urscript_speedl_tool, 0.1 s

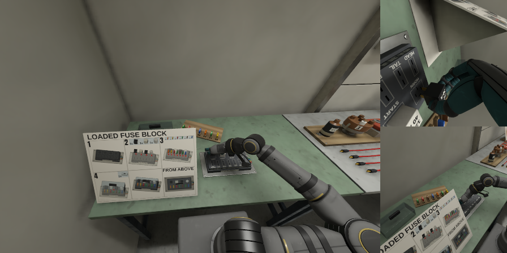R 116 508 398, -5 81 59, -100 0 -8, 24, tips 13 20 104, 18 56 105, 4 57 105. Base. Camera 591, 0 66 76, 100 0 0

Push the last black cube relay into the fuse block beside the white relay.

speedl(in_tool([0.015, 0.000, 0.026, -0.03, -0.09, 0.02]), a=5)
rq_move(227)
set_thumb([0.000, 0.000, 0.000])
set_index([0.000, 0.000, 0.000])
set_middle([0.000, 0.000, 0.000])
set_base([0.000, 0.000, 0.00])
